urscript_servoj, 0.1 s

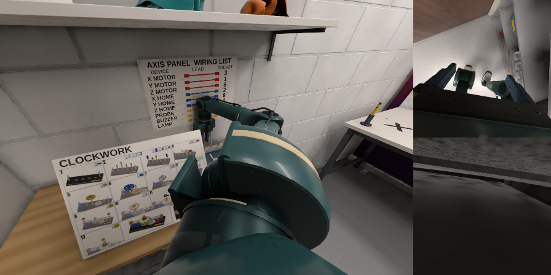R joints 131 108 -128 78 78 -89 4, 258 -676 862, 0 0 -100, -49 -87 0, 23. L joints 4 27 -48 114 18 -89 60, 292 112 665, 10 -6 -99, 13 -99 7, 110. Torso joints 367. Base. Head -72 34. Camera 56 -84 1313, 25 -79 -57, -95 -31 0
servoj([2.2842, 1.8861, -2.2330, 1.3643, 1.3661, -1.5568, 0.0635]) # right
rq_move(202) # right
servoj([0.0658, 0.4768, -0.8371, 1.9964, 0.3170, -1.5599, 1.0525]) # left
rq_move(0) # left
set_torso([0.367])
set_base([0.000, 0.000, 0.0000])
set_head([-1.2600, 0.6014])

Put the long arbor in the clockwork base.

rq_move(255) # right
set_head([-1.2580, 0.6014])
